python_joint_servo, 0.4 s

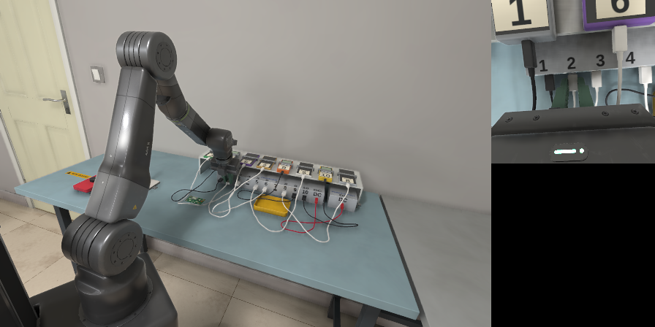R joints -32 34 94 1 29 -2, 545 232 37, 32 22 -92, 55 -83 0, 15. Torso joints 339. Base. Camera 45 -508 505, 57 72 -40, 80 -60 5
arm.servo_j([-0.562, 0.586, 1.648, 0.023, 0.508, -0.042])
arm.gripper.move(0.015)
torso.move(0.339)
base.move(0.000, 0.000, 0.000)

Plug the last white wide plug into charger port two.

arm.servo_j([-0.564, 0.600, 1.636, 0.022, 0.467, -0.039])
arm.gripper.move(0.000)
